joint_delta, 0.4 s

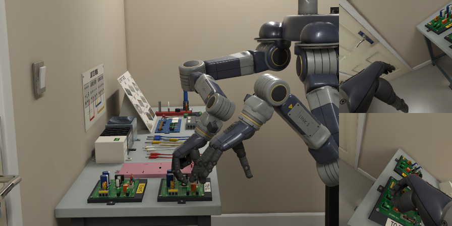R joints -12 79 -102 79 49 -86 108, 447 119 860, -6 1 -100, 98 -19 -6, 4, tips 12 38 123, 24 54 123, 7 60 125, -10 43 56, -22 42 51. L joints 83 37 -43 110 47 -98 -15, 402 430 956, 0 0 -100, -100 0 0, 96, tips 15 12 123, 21 -106 124, 4 -106 125, -13 -107 122, -28 -104 102. Torso joints 574. Base. Camera 691 1740 1339, -12 -98 -17, -99 12 -3

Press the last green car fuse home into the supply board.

R504533513516530481491505t502497501i500505502m500500500r500498506l501497506 L499502501500501499501500 T499 B500500500
